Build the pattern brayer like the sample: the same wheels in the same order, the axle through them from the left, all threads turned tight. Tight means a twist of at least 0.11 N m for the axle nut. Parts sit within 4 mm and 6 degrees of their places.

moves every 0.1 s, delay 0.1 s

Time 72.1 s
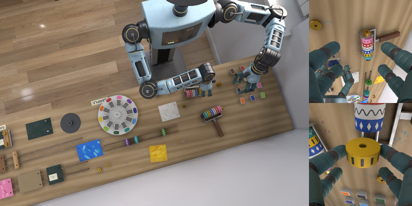C583 R576766303521595476488527596039t519476631i519531631m481535631r481464631e492731298 L617738303484591461527466410054t519535631i519465631m481465631r481535631e654715390

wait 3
R499505500
R498512499500501500500
R498519499
R498522499501501500500
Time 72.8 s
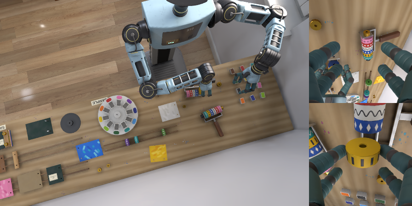C583 R576767303521595476489527596039t519476631i519531631m481535631r481464631e492731298 L617738303484591461527466410054t519535631i519465631m481465631r481535631e654715390

R498523499
R498523499
R496519499500501500500
R495513500
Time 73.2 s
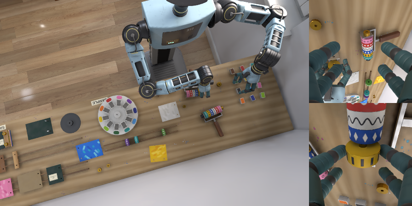C583 R576776302520595476489526596039t519476631i519531631m481535631r481464631e490735299 L617738303484591461527466410054t519535631i519465631m481465631r481535631e654715390

R495506500
hold
hold
hold
